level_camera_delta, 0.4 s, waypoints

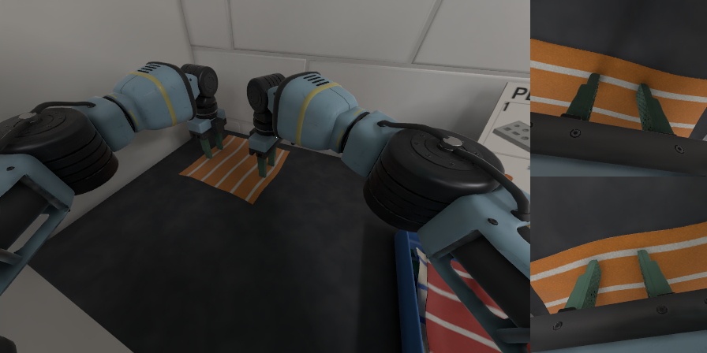R 6 345 408, 0 100 0, -47 0 -89, 46. L -166 344 495, -1 100 0, 45 0 89, 46. Base. Head 6 43. Camera 362, 0 68 73, 100 0 0

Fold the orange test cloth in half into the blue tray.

R500505500500499501500 L500505500 B500500500 E500501
